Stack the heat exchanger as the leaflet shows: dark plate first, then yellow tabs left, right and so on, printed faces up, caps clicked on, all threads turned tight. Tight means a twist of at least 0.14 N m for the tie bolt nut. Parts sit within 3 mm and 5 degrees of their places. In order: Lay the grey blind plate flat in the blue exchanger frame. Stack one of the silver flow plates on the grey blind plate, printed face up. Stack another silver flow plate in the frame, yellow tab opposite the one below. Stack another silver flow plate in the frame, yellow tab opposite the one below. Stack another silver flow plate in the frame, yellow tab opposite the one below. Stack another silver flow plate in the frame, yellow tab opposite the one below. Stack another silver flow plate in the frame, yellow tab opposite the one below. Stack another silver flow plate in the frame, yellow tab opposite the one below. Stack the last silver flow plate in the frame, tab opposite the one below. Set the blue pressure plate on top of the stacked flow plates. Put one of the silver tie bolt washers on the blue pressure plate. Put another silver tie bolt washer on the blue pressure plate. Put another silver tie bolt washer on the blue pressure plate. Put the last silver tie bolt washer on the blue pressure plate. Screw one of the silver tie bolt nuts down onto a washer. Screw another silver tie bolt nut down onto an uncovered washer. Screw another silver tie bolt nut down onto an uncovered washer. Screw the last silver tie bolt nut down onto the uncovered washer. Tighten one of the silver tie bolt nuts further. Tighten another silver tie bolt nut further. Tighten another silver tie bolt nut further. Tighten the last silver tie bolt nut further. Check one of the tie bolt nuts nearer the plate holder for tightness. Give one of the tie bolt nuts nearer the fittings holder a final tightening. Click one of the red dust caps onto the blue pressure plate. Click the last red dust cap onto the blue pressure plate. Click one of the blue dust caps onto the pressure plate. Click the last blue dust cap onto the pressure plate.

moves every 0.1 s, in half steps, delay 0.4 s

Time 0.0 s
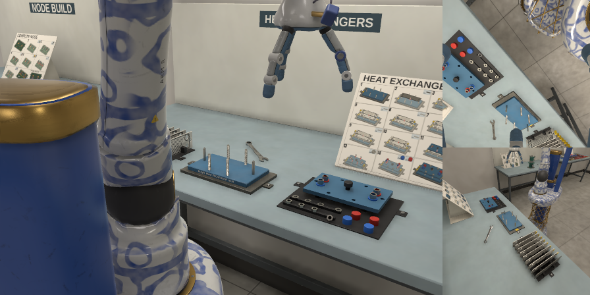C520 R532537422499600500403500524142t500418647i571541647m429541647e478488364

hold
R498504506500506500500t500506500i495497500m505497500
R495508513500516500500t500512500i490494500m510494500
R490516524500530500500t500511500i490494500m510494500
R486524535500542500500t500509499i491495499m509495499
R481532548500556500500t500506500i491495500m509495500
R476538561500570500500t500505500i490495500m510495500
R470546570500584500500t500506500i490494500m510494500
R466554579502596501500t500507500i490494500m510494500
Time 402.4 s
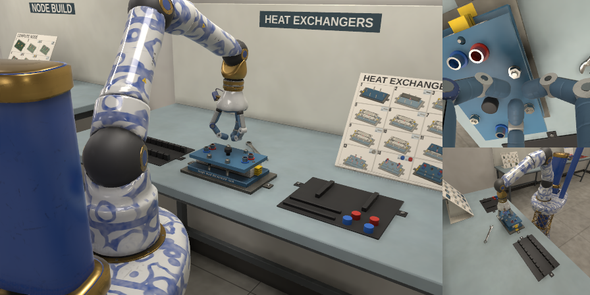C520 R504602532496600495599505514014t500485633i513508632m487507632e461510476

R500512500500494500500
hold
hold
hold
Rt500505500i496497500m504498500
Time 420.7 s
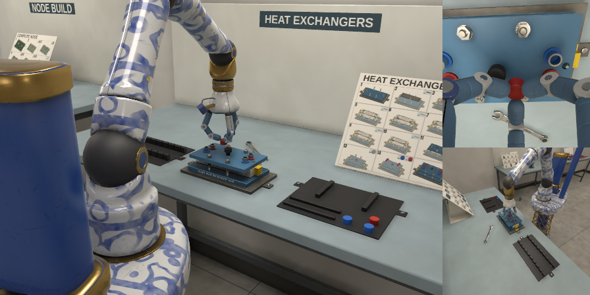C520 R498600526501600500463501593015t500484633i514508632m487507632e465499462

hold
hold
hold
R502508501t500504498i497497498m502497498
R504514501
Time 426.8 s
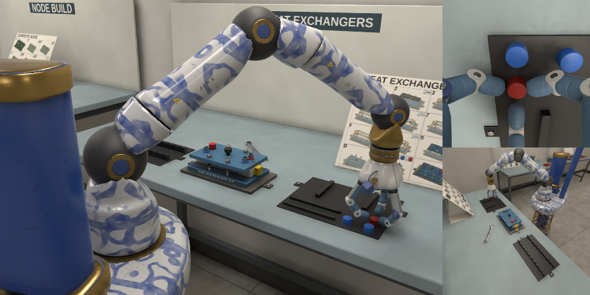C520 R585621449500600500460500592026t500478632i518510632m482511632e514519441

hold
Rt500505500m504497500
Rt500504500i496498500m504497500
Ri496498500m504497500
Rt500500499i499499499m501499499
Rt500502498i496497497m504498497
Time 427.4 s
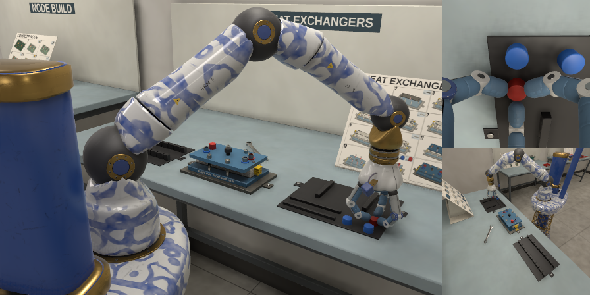C520 R585621449500600500460500592019t500483632i515509632m485509632e515519441

hold
R497494501t500504499i496497498m505498498
R497482503t500504498i495497497m506497497
R489460511t500505497i494496496
R479436522i493496496m507496496
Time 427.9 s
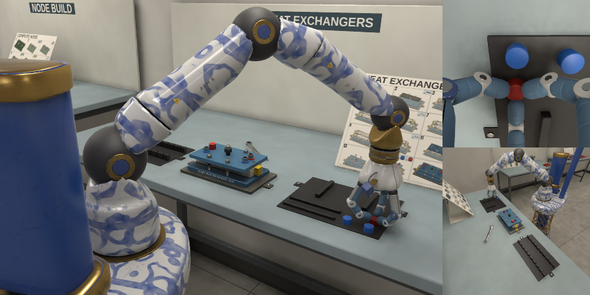C520 R585621449501600500460500592015t500484632i513508632m486507632e514519441

R459420539e449454514
R440416558t500506496i492495494m508495494
R423436575
R410466585t500507495i490494493m509494493
R403490593
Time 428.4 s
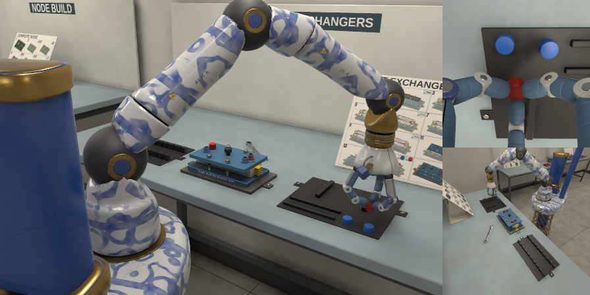C520 R581611452501600500460501592015t500484632i513508632m487508633e510514441

R400500596t500508495i489494492m510494492
R400500594
R400500594501500503500
R400500596
R400500594
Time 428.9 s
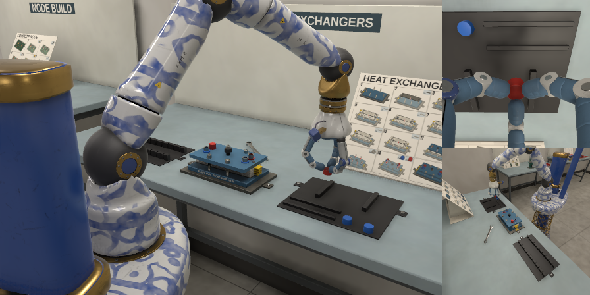C520 R559600474501600500460501592015t500484632i513508632m487507633e493502447

R407500588
R417500579
R434502562
R453504544
R473504526
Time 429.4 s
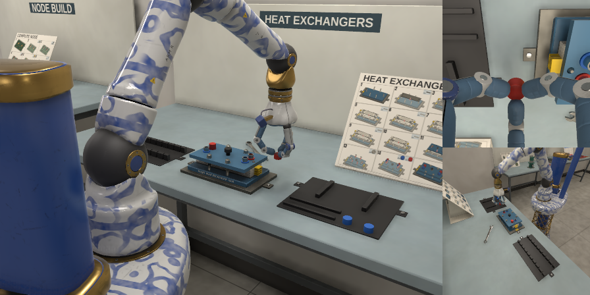C520 R532600499501600500460501592015t500484633i513508632m487507633e479498453

R489502513
hold
R500500500
hold
Ri490493493
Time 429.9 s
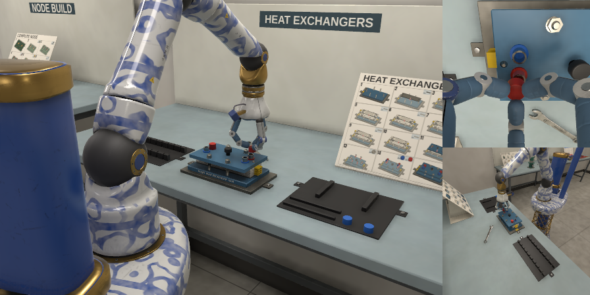C520 R519601512501600500460501592015t500484633i513508632m487507633e473499458

hold
hold
R498508499t500512492i485491488m515491488
R496514499t500513491i484490486m516490487
R496516499
R498514499m517490486
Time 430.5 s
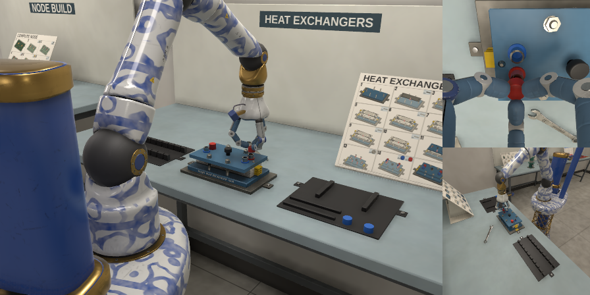C520 R519601512500600500460500592015t500484633i513508632m487507633e474499458

R500514500
R501516498i483489486
R501518498
R500520500
R500522500
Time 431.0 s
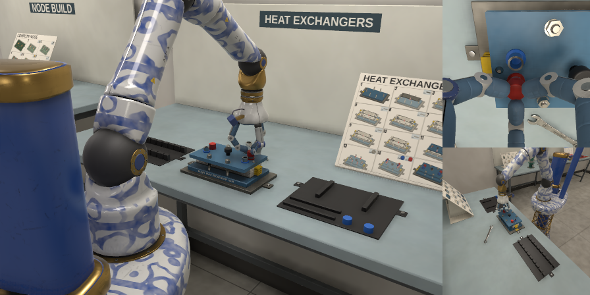C520 R518604512500600500460500592015t500484633i513508632m487507632e474500459

hold
Ri483490487
hold
R500516500t500510494i487492491m513492491
R500510500t500503498i495497497m505497497
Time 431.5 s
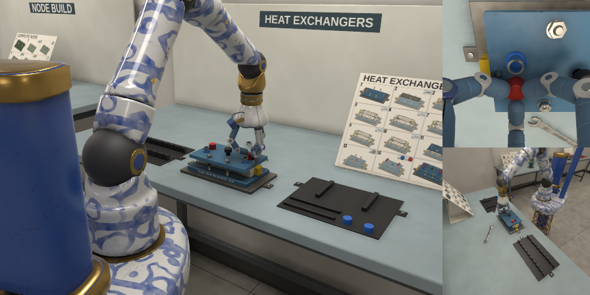C520 R518606512501600500460500592015t500484631i514508632m487508632e474500460

R500504500t500499500i500500501m500500501
R500498500t500498500i501501500m499501500
R501494498t500498500i502501500m498501500
R500492500t500497500i503502500m497502500
R502488501i503502500m496502500
R502480501
R506474500501502498500m496502499
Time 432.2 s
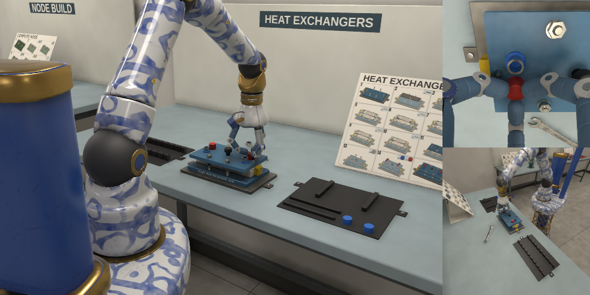C520 R518606512500600500460500592016t500483631i514508632m487508632e474500460

R516482482500510500500t500499501i501501501
R533492461500522500500i501501501
R556492434500534500500t500499501
R573490415500546500500i501500500e513492477
R582494401500552500500i501500500e517494479
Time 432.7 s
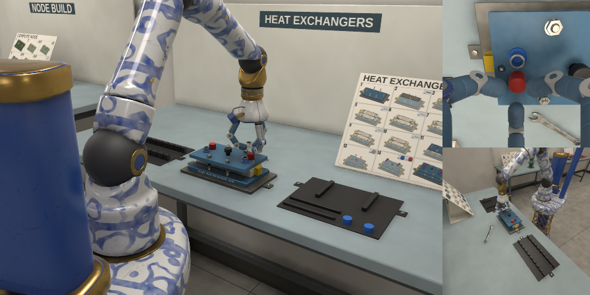C520 R519602511501600500461500592024t500480631i517510632m483510632e474499458

R587498395500556500500m500500501
R588502393500556500500
R588504393498556499500
R586506397498556499500
R585506398498554499500
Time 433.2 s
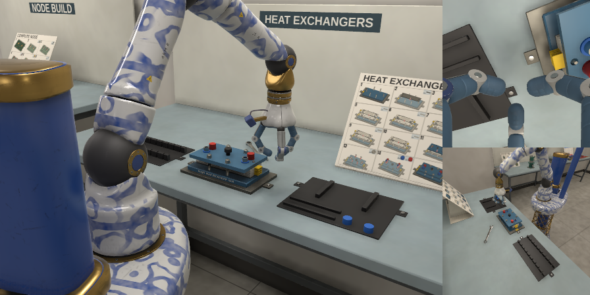C520 R536600491500600500499500600026t500479633i518511632m482510632e477497453

R575514409500546500500
R562524426500534500500
R546540445499520497500
R533552461499510497500
R521554474
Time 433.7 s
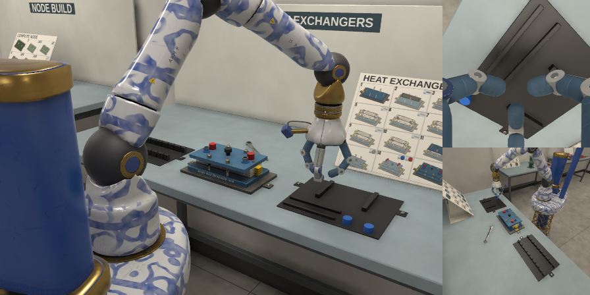C520 R559602463500600500548500588026t500479633i518511632m482510633e488500449

R514546480
R508528490
R503510497
hold
hold
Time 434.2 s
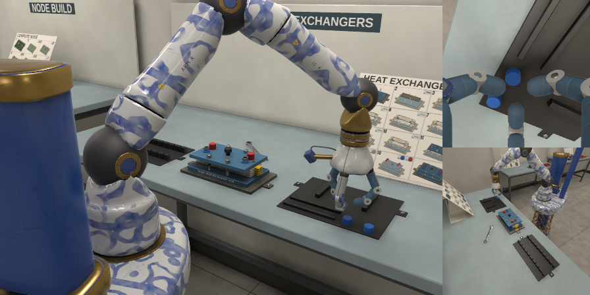C520 R569614451500600500560500580026t500479633i518511632m482510633e500507448

hold
R498512499
R498522499
R500524500
R500520500
hold
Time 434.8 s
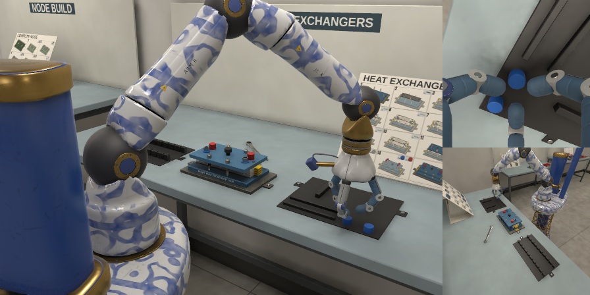C520 R570616450500600500560500580026t500479633i518511632m482510633e502509448

hold
R500500500
hold
Rt500503500i498499500m503499500
Rt500505500i496498500m505497500
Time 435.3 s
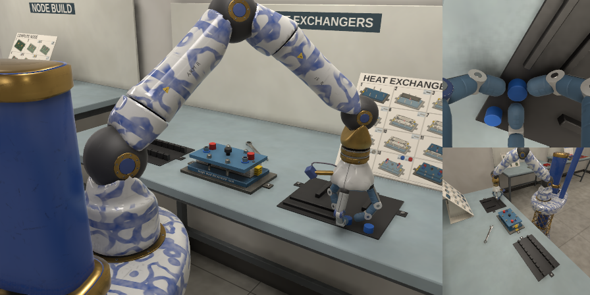C520 R569621450500600500560500580026t500479633i518511632m482510633e504511448

Rt500505500
Rt500504500i496497500m505497500
Rt500504500i496497500m505497500
Rt500500499i498499499m502499498
Rt500502498i495498497m505497496
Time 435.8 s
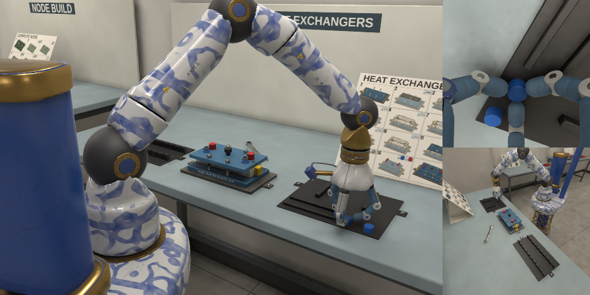C520 R569621450500600500560500580020t500482633i516510632m485509633e504511448

Ri495498496
R499498502i496498497m504498497
R497488501
R494476504
R483456515t500503498i495497497m505498497
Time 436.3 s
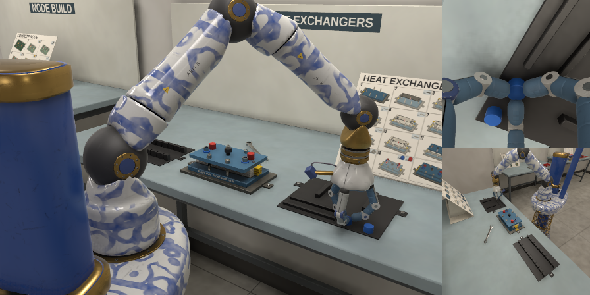C520 R569621450500600500560500580016t500484632i514508633m487507633e504511448

R469438531
R452422545t500504497i494496496m506497496
R439420557t500505497i493495495m507496495
R422442572
R412472581t500506496i492495494m508496494
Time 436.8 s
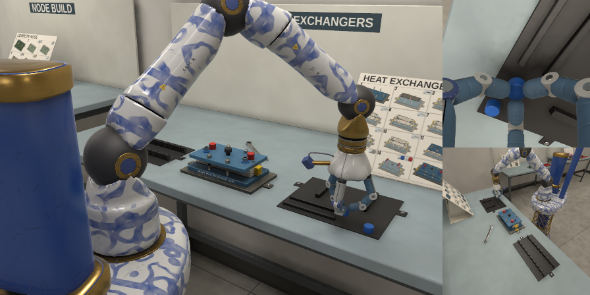C520 R567614452500600500560500580015t500484632i514508632m487507632e500508448

R405490587i491494494m509495494
R404498589e444486517
R404500589e448490516
R403500588e454494514
R403500586
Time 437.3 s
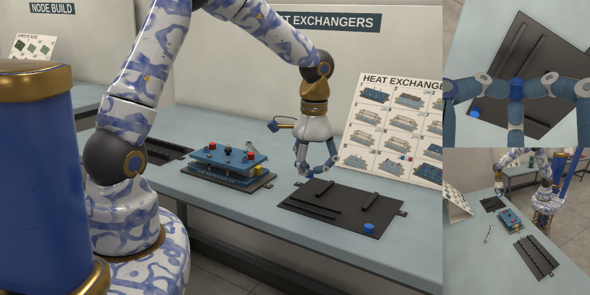C520 R547600470501600500560500580015t500484632i514508632m487507632e482497448

R405500587t500507495i491493493m510495493
R405500587
R403500586
R403500586
R407500583
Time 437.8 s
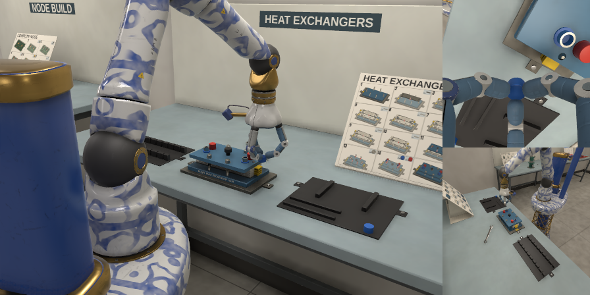C520 R522600494501600499560500580015t500484632i514508632m487507632e468494452

R417500575
R433502561
R449504547
R466506532501500503500
R483504517
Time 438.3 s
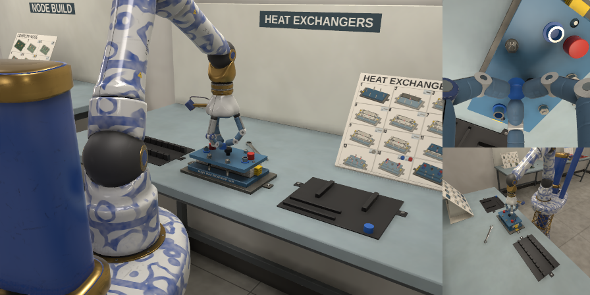C520 R497600516501600499560500580015t500484632i514508632m487507632e459496458

R493502506
hold
hold
hold
R502506501t500511493i487490489m514493490
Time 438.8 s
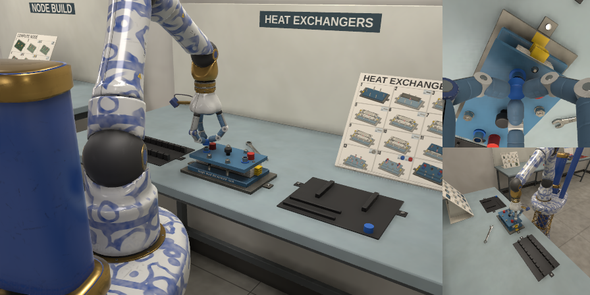C520 R487601526500600499560501580015t500484632i514508632m487507632e455499464

R502514501t500512492i485489487m516492488
R502516501
R501514498t500512491i485489486m516491488
R501514498
R500520500
R500520500
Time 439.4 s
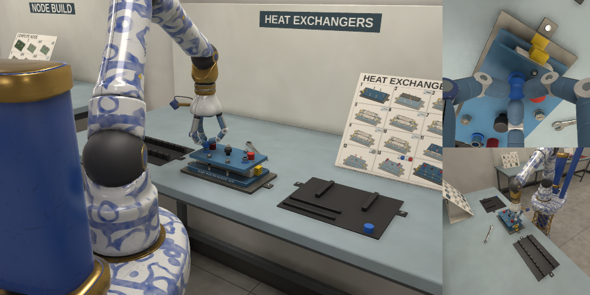C520 R487603526500600499560501580015t500484632i514508632m487507632e455500464

R499520497
hold
R498518499t500512493i484491488m517491487
hold
hold
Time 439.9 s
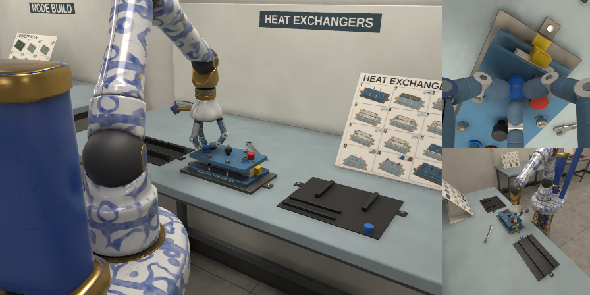C520 R487606526500600500560500580015t500484632i514508632m487507632e455501466

R498510499t500506497i492495495m509495495
R498502499t500499500i500499500m501500500
R498498499i501500500m500501500
R498494499t500498500i502501500m499501500
R500490500t500497500i503501500m498501500
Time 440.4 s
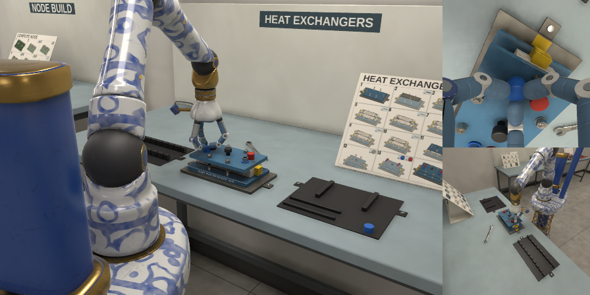C520 R487606526500600500560500580015t500484631i514509631m486507631e455501466

R501488498t500497500m498501500
R501486498i502501500m497502500
R503482497t500498501i502501501m497502501
R523484481
R546490460m499501501
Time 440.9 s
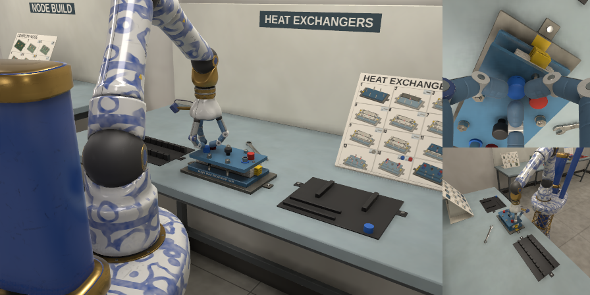C520 R487605526500600500560500580020t500482631i516509631m485508631e455500465

R570494437t500499501
R587492421i501500500
R597492412
R601492409
R600496411e530494478
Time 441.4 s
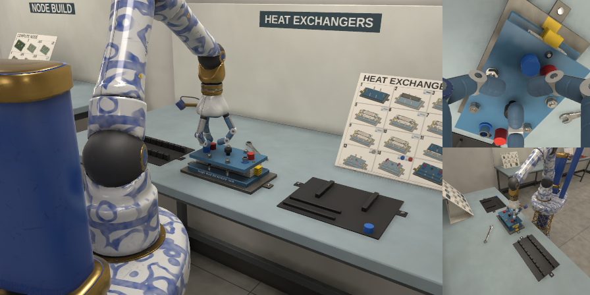C520 R494602520500600500560500580025t500479632i518510632m482510632e457498462

R598500410
R600502411
R601504409
R601504409499500497500
R599504408
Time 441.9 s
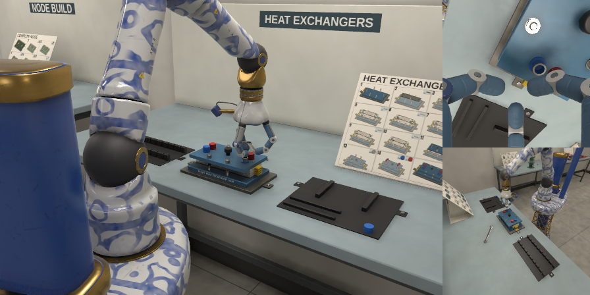C520 R519600496499600500560500580026t500478633i518510632m482510633e466494453

R598504410
R600504411
R601504409
R596504411
R585512422
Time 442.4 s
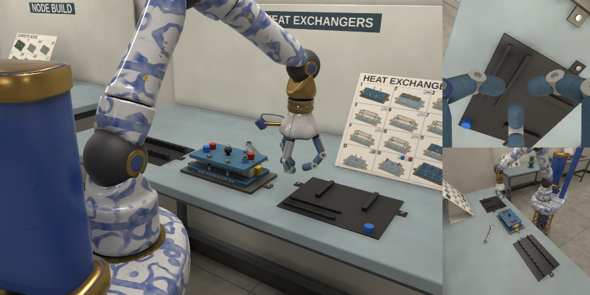C520 R546601472500600500559500580026t500478633i518510632m482510633e479496450

R571524436
R551540452
R535552466e542536502
R524554477
R519546484
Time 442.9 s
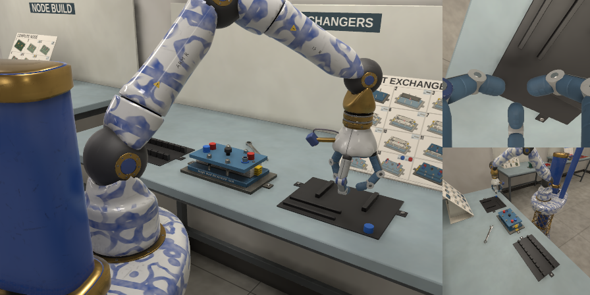C520 R570603449499600500560500580026t500478633i518510632m482510633e497504446

R511526489
R503510497
hold
R499500502500498500500
hold
